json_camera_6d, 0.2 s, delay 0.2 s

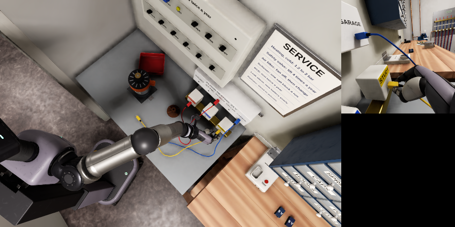R 221 90 1085, 71 -29 64, 54 81 -22, 0, tips 9 37 101, 13 56 106, 6 38 52, -8 36 47. Base. Camera 1154, 1 -27 -96
{"arm": {"position": [0.221, 0.090, 1.085], "rotation": [0.452, -0.500, -0.739, 0.535, 0.815, -0.224], "gripper": 0.000, "thumb": [0.009, 0.037, 0.101], "index": [0.013, 0.056, 0.106], "middle": [0.006, 0.038, 0.052], "ring": [-0.008, 0.036, 0.047]}, "base": [0.000, 0.000, 0.000]}

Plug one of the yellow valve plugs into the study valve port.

{"arm": {"position": [0.226, 0.084, 1.085], "rotation": [0.447, -0.507, -0.737, 0.550, 0.806, -0.220], "gripper": 0.000, "thumb": [0.018, 0.068, 0.080], "index": [0.022, 0.011, 0.077], "middle": [0.006, 0.038, 0.053], "ring": [-0.008, 0.036, 0.047]}, "base": [0.000, 0.000, 0.000]}
